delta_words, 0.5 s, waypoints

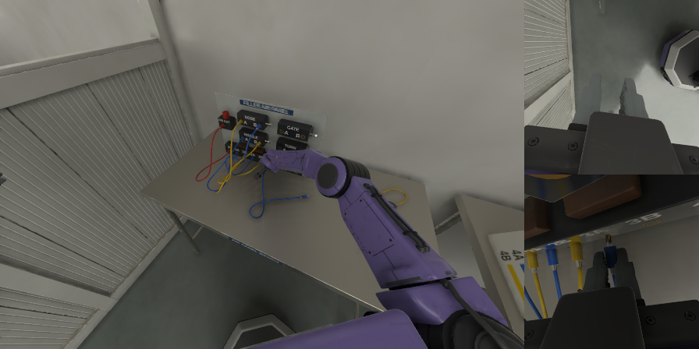R 29 623 660, -9 78 62, 83 41 -39, 13. L -648 310 286, 15 96 23, 83 0 -56, 25. Base. Head -11 46. Camera 692, 0 72 70, 100 0 0

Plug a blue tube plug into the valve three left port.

R right 10 away 21 tipaway 0 close 13 L right 0 B500500500
